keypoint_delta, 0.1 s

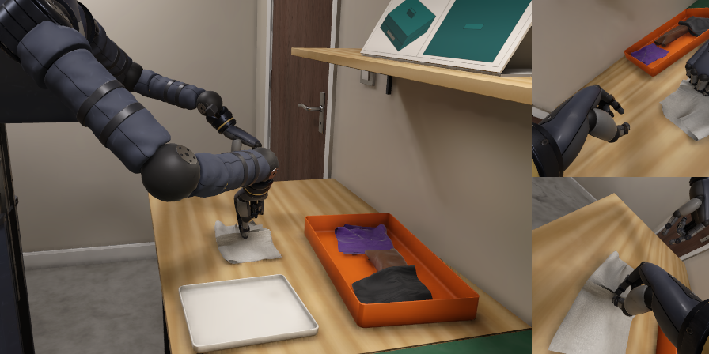R -43 488 1173, 1 100 -1, -26 1 97, 0, tips 15 37 124, 17 52 125, 6 45 63, -10 43 56, -22 42 51. L -43 403 1394, 3 97 -24, -100 4 3, 10, tips 15 -29 124, 16 -65 126, 6 -44 74, -10 -40 66, -22 -39 60. Base. Camera 520, 1 28 96, 100 -2 0

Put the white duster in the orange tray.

R500491500t502519493i504481492m500500500r500500500l500500500 L500500500496500500505500500t500500500i500500500m500500499r500500500l500500500 B500500500
